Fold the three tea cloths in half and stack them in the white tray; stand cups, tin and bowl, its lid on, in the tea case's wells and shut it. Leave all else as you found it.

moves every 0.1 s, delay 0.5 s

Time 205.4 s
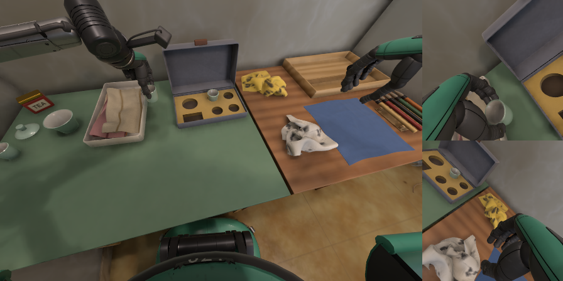C558 R589554320500600500456500590030t515524624i521569626m504570625r487570621l472572609e631528224 L460572345500600500517500402038t515481624i524429625m506428626r490457556l478458551e394522271 E496544

L549502504501510499500e532501520
L547502504501509499500e533501518
L544502505500509500500e531501515
L541501506500508500500
L539503506500508500500
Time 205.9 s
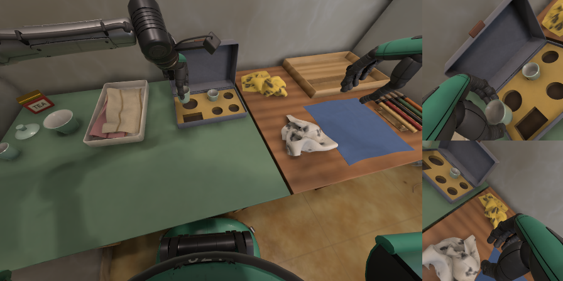C557 R589554320500600500456500590030t515524624i521569626m504570625r487570621l472572609e631528224 L486573345500600499499499400038t515481624i524429625m506428626r490457556l478458551e408522283 E496544

L536506506501507499500
L533509507501506499500
L531512508501506499500
L529513507500506500500e526505505
L526513507500505500500
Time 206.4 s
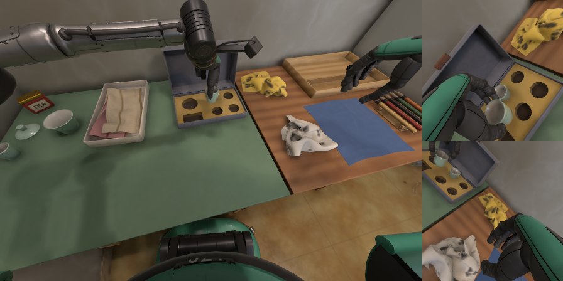C557 R589554320500600500456500590030t515524624i521569626m504570625r487570621l472572609e631528224 L508574348500600499484499401038t515481624i524429625m506428626r490457556l478458551e425523291 E496544

L521511506501504500500
L513508503
hold
hold
L499499500
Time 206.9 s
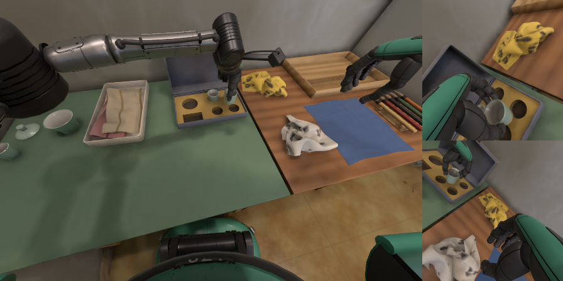C557 R589554320500600500456500590030t515524624i521569626m504570625r487570621l472572609e631528224 L524580352500600499474499403038t515481624i524429625m506428626r490457556l478458551e438526294 E496544

hold
L500502500
L500505500
L500509500
L500511500
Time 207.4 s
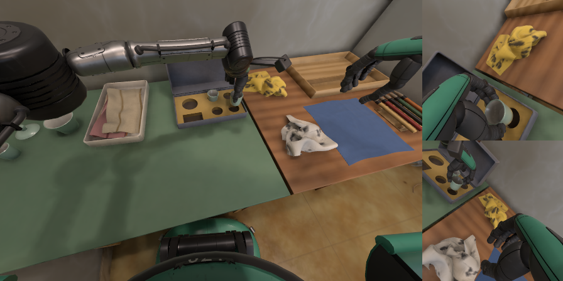C557 R589554320500600500456500590030t515524624i521569626m504570625r487570621l472572609e631528224 L527582353500600500472500404038t515481624i524429625m506428626r490457556l478458551e441528294 E496544

L500513500
L500512500
L500511500
L500509499
L500507499
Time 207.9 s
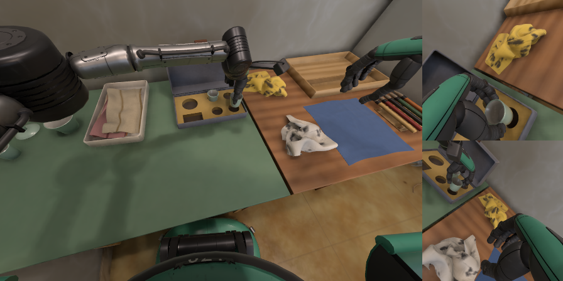C557 R589554320500600500456500590030t515524624i521569626m504570625r487570621l472572609e631528224 L527585353500600500472500404038t515481624i524429625m506428626r490457556l478458551e442529294 E496544

L500505499
L500504500
L500503500
hold
L500500500
